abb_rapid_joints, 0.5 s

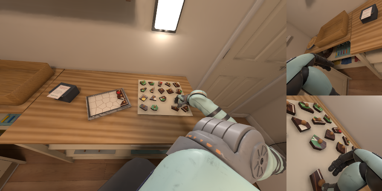R joints -39 42 37 129 59 -77 58, 234 -542 64, 1 0 -100, 78 -62 1, 25, tips 13 20 104, 20 58 105, 6 58 105. L joints -51 93 72 125 111 -76 52, 374 417 303, 0 0 -100, -100 0 0, 81, tips 13 10 103, 18 -89 104, 3 -90 105. Torso joints 234. Base. Head -42 42. Camera 122 -56 578, 46 -50 -73, -67 -74 9
T_ROB_R: MoveAbsJ [-39.0,41.5,36.8,128.8,59.2,-76.6,57.8], vmax, fine, tool0;
T_ROB_R: g_MoveTo 25.0;
T_ROB_R: Set_thumb [12.6,20.4,104.3];
T_ROB_R: Set_index [19.7,57.9,105.1];
T_ROB_R: Set_middle [5.6,58.0,105.1];
T_ROB_L: MoveAbsJ [-50.9,93.2,72.2,124.6,110.7,-76.4,51.6], vmax, fine, tool0;
T_ROB_L: g_MoveTo 80.6;
T_ROB_L: Set_thumb [12.7,10.4,103.3];
T_ROB_L: Set_index [17.8,-89.1,104.3];
T_ROB_L: Set_middle [3.5,-89.5,105.2];
Set_torso [233.7];
Set_base [0.0,0.0,0.0];
Set_head [-42.2,41.6];

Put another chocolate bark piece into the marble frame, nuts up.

T_ROB_R: MoveAbsJ [-38.9,41.1,36.4,128.0,58.8,-76.4,57.6], vmax, fine, tool0;
T_ROB_R: g_MoveTo 24.7;
T_ROB_R: Set_thumb [12.7,20.2,104.2];
T_ROB_R: Set_index [19.8,58.4,105.1];
T_ROB_R: Set_middle [5.7,58.8,105.1];
Set_base [0.1,0.2,0.0];
